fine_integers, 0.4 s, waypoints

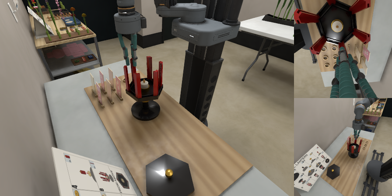R 518 108 256, 0 0 -100, 77 64 0, 24. Base. Camera 809 723 594, -39 -67 -63, -85 53 -3
51838,10804,25630,-13258,-28425,-24,2354,0,0,0

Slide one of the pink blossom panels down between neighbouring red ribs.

51846,10820,26684,-13318,-28402,-20,2357,-4,6,0
